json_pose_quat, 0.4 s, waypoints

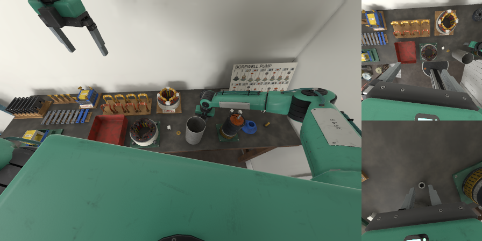R 553 -58 49, 0 -1 -100, -7 -100 1, 36. L 460 386 525, 0 0 -100, 0 -100 0, 110. Base. Camera 121 14 749, 49 9 -86, 18 -98 0
{"right": {"position": [0.553, -0.058, 0.049], "rotation": [0.005, 0.999, -0.037, -0.002], "gripper": 0.036}, "left": {"position": [0.460, 0.386, 0.525], "rotation": [0.001, 1.000, 0.000, -0.001], "gripper": 0.110}, "base": [0.000, 0.000, 0.000]}

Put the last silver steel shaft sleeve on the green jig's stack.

{"right": {"position": [0.553, -0.059, 0.015]}, "left": {"rotation": [0.001, 1.000, 0.000, 0.000]}}
